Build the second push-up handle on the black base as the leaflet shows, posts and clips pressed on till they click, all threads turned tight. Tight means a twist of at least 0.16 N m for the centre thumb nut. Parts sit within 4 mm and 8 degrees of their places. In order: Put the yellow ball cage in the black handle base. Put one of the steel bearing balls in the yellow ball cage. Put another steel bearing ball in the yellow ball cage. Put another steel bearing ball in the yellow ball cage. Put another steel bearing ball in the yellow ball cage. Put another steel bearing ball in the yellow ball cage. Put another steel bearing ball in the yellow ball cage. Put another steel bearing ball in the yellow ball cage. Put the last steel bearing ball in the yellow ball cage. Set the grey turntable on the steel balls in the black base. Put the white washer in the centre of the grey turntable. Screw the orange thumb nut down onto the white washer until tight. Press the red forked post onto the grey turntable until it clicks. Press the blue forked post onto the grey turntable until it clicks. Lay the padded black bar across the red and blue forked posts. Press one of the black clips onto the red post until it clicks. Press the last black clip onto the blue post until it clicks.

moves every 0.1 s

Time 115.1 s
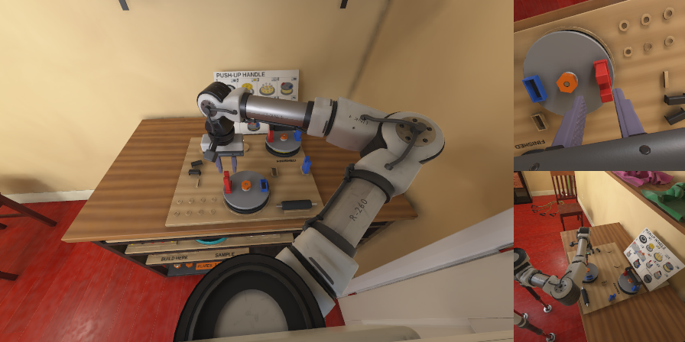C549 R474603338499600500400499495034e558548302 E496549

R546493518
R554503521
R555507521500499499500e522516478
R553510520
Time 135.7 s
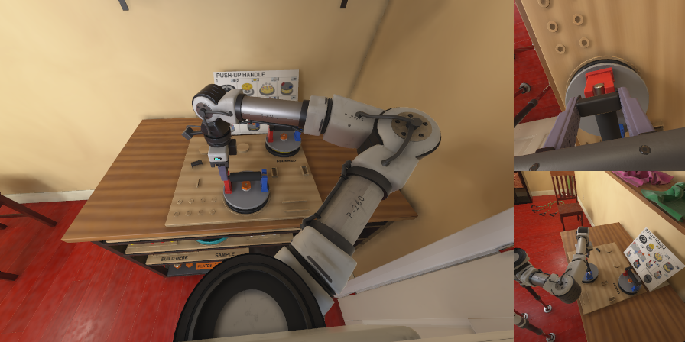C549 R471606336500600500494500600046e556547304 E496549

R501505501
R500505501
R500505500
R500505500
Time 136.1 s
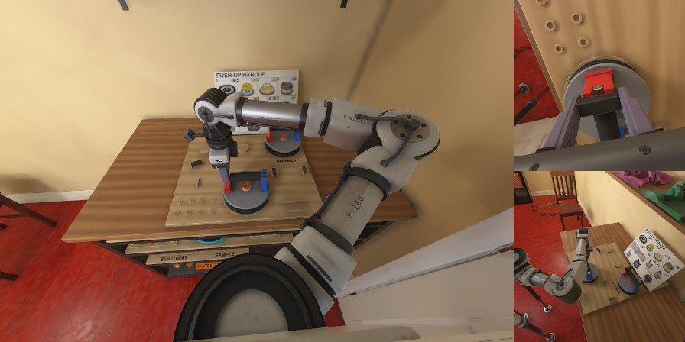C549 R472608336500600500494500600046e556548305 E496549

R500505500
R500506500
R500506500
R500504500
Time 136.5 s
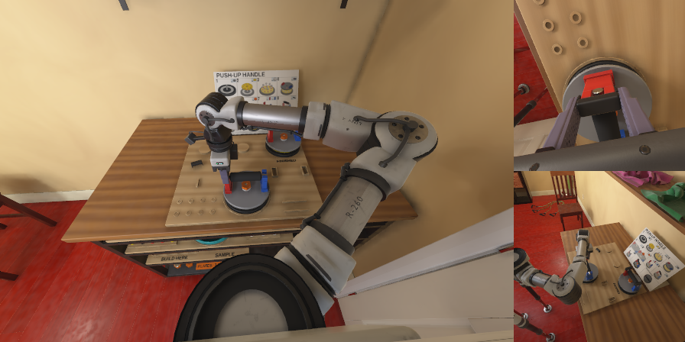C549 R472611337500600500494500600046e556549305 E496549

R500500500
hold
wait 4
R501505500
R501509500
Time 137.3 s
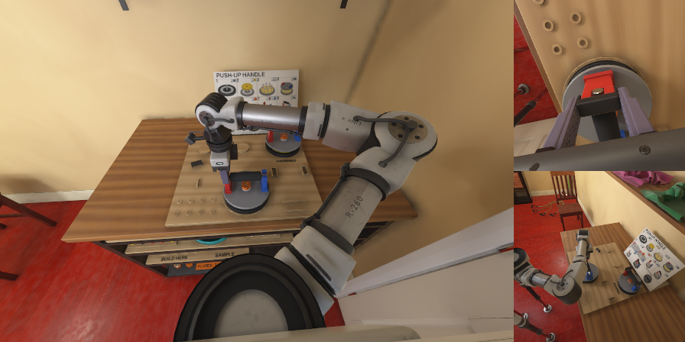C549 R472611337500600500494500600046e556549305 E496549

R501513500
R501517500
R501517500
R502515500
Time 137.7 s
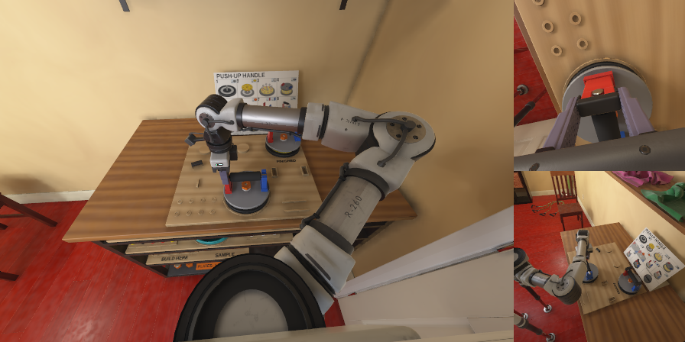C549 R471612337500600500494500600046e556550306 E496549

R502507500
R502499500
R501497500
hold
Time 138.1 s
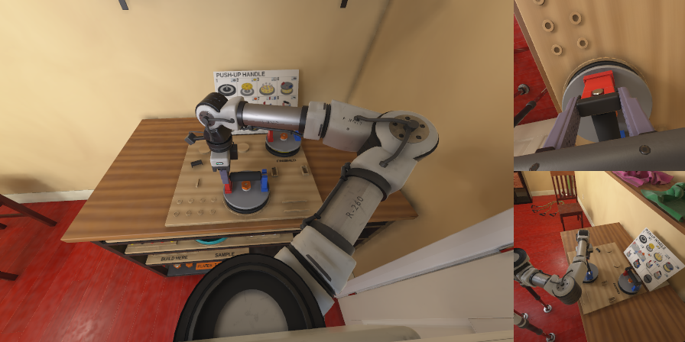C549 R472611336499600500494500600046e556549304 E496549

hold
hold
R500500500500500500500
hold
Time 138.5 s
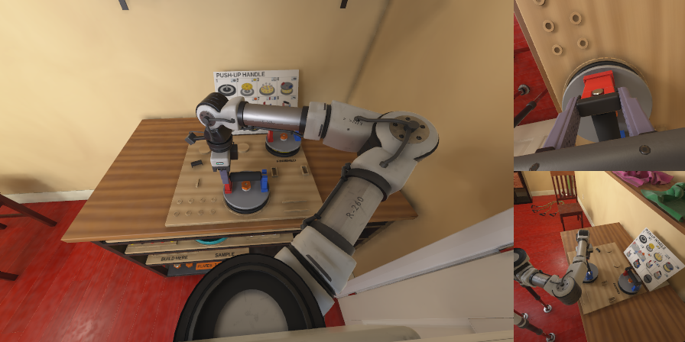C549 R472611336499600500494500600046e556549305 E496549

hold
hold
R500499500500500500511
hold
hold
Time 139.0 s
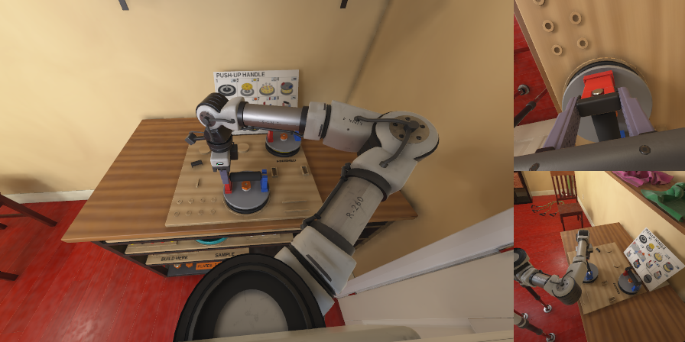C549 R472611336499600500494500600046e556549305 E496549

hold
hold
hold
R500499500
R500489500
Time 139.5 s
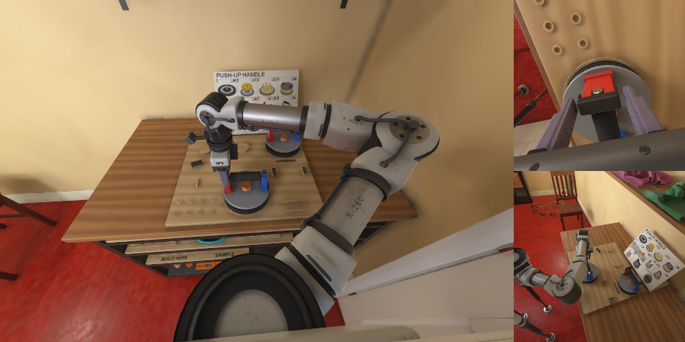C549 R472610336499600500494500600057e556549305 E496549

R499478501500499500505
R492477507500490500500
R483483516500477500500
R475493524500466499500
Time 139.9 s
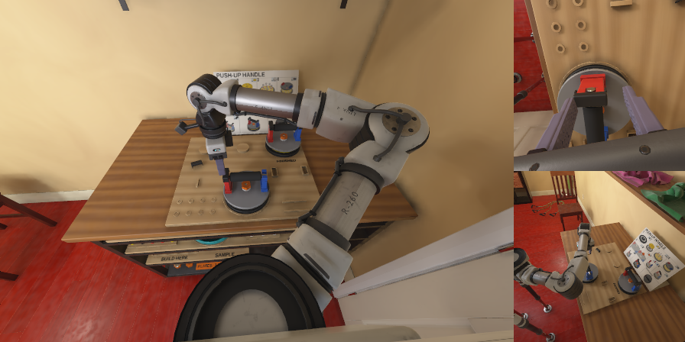C549 R467602341499600499472500596059e552547307 E496549

R470501528501460500500
R468506529501457500500e468519530
R469509530500456500500
R468514531500457500500
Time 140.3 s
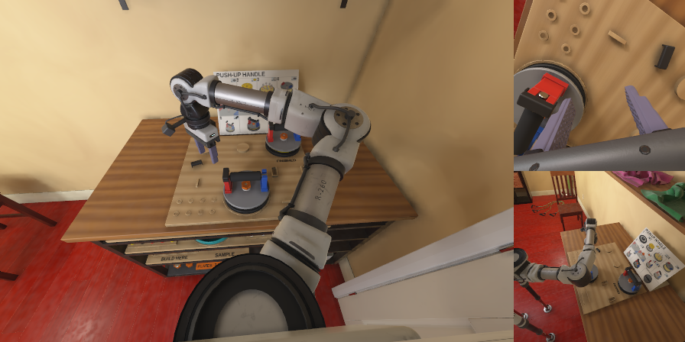C549 R454604354500600499421501561062e539553320 E496549

R468520531501458500500
R469528530501458500500
R469534529501458501500
R470537529501459501500
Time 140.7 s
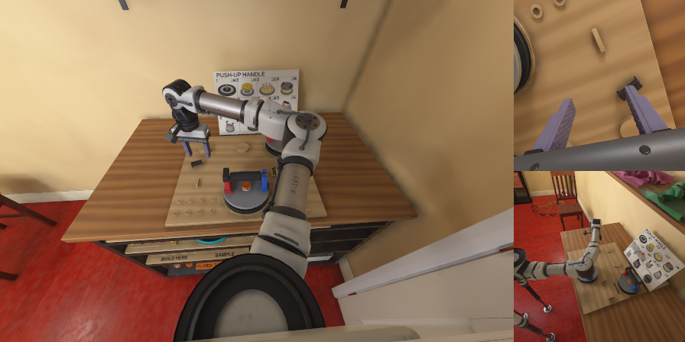C549 R440616366500600499400500505062e524562329 E496549

R471537528501460500500
R476532524501466500500
R481524518501474501500
R490513511501486501500
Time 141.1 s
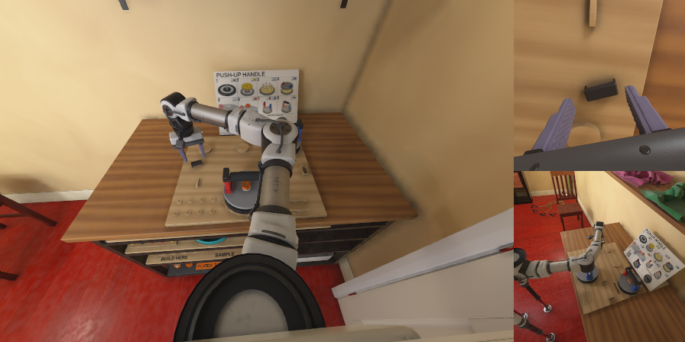C549 R431628375500600499408500461062e511570333 E496549

R496505504501495500500
hold
hold
R500509500
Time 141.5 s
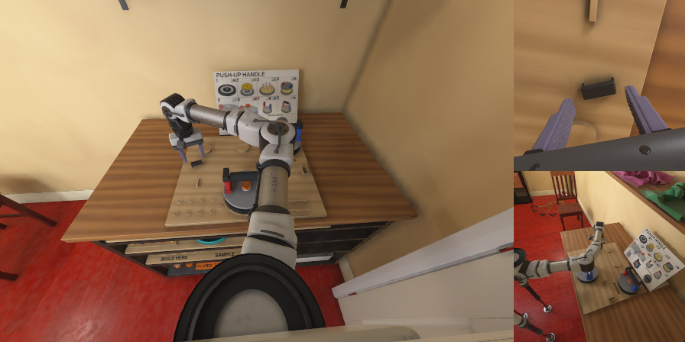C549 R430629376500600500409500460062e510571333 E496549

R501518500
R501523499
R500522499500500501460
R500514500500500501460
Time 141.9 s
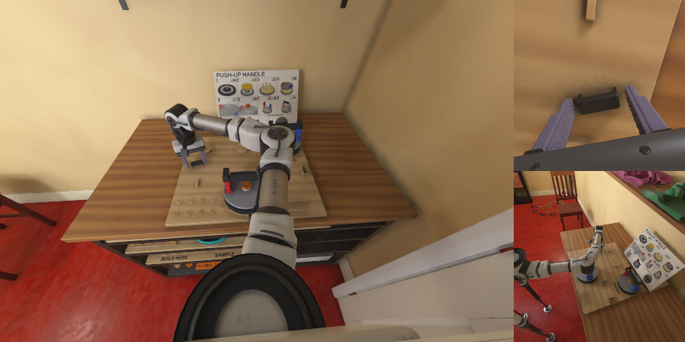C549 R431638376500600500409500460062e510575333 E496549

R501505500500500500460
R500500500500500500460
R500499500500500500490
R500500500500500500490
R500498500500500500490
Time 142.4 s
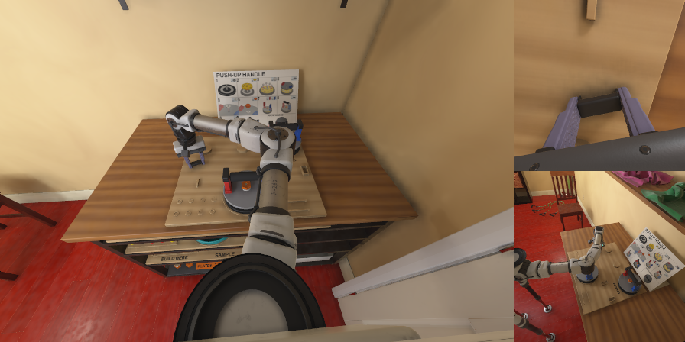C549 R431638376500600500409500460046e510575333 E496549

R502488499
R507477496500498500500
R521472489500491500500
R534471482500483500500
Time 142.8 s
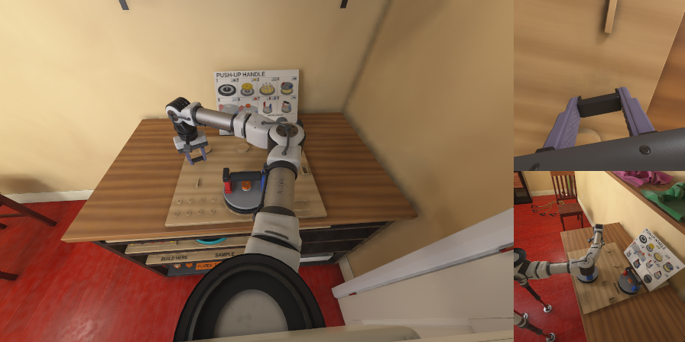C549 R437629372500600501412500452046e515571332 E496549

R542473479499479500500e545491486
R544475478499478500500
R545476477499478500500
R545476477499479499500
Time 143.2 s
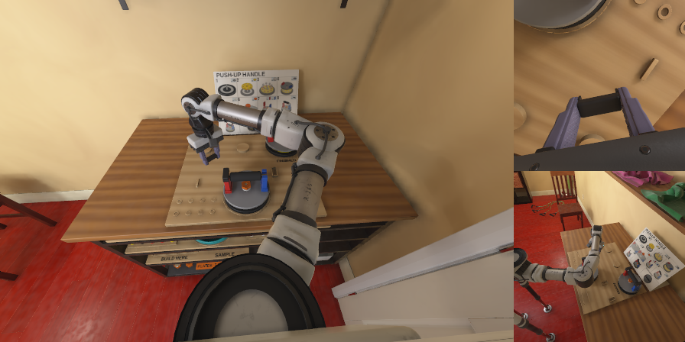C549 R455618363499600501432500427046e534567325 E496549

R545476477499479499500
R545476477500478500500
R545477476499478500500
R546478476499478500500e539489466
